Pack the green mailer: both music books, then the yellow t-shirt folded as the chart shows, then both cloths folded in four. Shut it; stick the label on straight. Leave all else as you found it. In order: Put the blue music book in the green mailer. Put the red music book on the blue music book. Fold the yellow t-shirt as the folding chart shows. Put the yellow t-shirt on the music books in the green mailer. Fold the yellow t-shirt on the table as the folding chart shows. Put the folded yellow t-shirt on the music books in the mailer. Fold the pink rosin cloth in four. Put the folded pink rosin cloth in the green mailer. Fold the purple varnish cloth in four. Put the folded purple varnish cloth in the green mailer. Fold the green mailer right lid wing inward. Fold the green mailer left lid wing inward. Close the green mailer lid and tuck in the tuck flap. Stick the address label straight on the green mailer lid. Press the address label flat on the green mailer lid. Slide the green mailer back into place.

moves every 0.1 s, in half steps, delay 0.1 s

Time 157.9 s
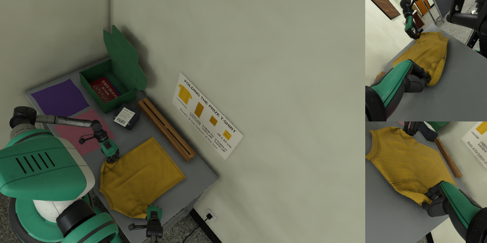C556 R531885349500600505502495600000t516544622i521558625m504555624r487553622l473555609e526802246 L472885423510599490432514572000t515440616i522453623m504450623r487451622l473449610e375816434

hold
L500502500
hold
R501502498 L497500500500498503500
R503500497497502500500 L494496500500494503500
L492490501503490503500
R503496497496502499500i499483493 L490484499503486503500
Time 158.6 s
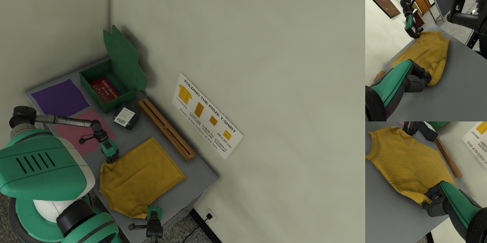C556 R531885348500600504503496600000t516545622i521558625m504555624r487553622l473555609e526802246 L472884423509599490430513570000t515440616i522453623m504450623r487451622l473449610e374814434

R504494495496502499500 L487480500505484504500
R505492497496502499500 L486480501505482504500
R504492498497502500500 L486482501503482505500m500505498
R503492497497502500500 L484482500503480505500
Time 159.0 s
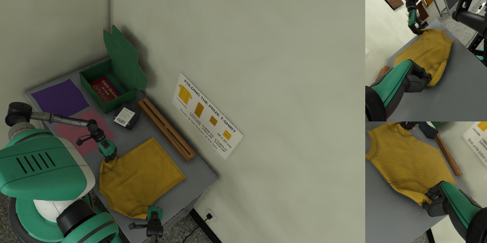C556 R532884347500600502504498600000t515545622i520558625m504555624r487553622l473555609e527801246 L469881423507600495422509562000t515440616i522453623m504450623r487451622l473449610e369808435

R503494497497502500500 L487486500503484503500t504490494
hold
R500498500
hold
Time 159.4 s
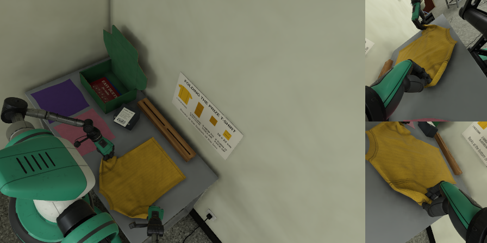C556 R532883347500600500505500600000t515545622i520558625m504555624r487553622l473555609e527800246 L467879423506600497417507555000t514440616i522453623m503450623r487451622l473449610e367804436

Li497510495r500501500
hold
hold
R501500498 L500500503502500501500t506494497i501507497m502504498r500499500
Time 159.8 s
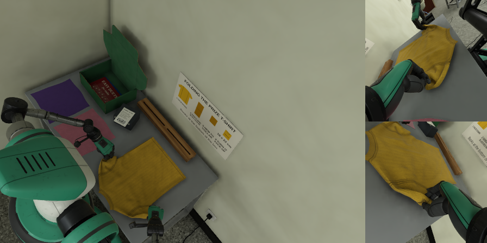C556 R532883347500600500505500600000t515545622i520558625m504555624r487553622l473555609e527800246 L467879423506600497417507555000t511440616i519454622m502449624r487452622l473449610e367804436

L502500504502502504500t504507504i502500499m501501499r500496500l499497500
R501498496500502500500 L505500507503504505500t502522509i503489502m501493502r500493500l498492500
R501498496 L505500510503506505500t501523510i502490502m500494502l500495500
R502498494500502500500 L504500508503508505500t500528509i503486503m500491502r500492500l500492500
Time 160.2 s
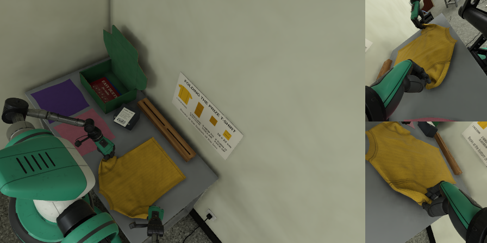C556 R532883346500600500506500600000t515545622i520558625m504555624r487553622l473555609e527799246 L467879424503600498418503557000t513441616i521451621m503449624r487447622l472444610e369805436

R502498494499502502500 L505500507503508505500m500491502r500493500l500494500
R502500494499504502500 L505506504503506503500t499527508l500495500
R504500493500504500500 L503514503502506501500t498527508i503488504
R502500491500504500500 L500520500500506500500
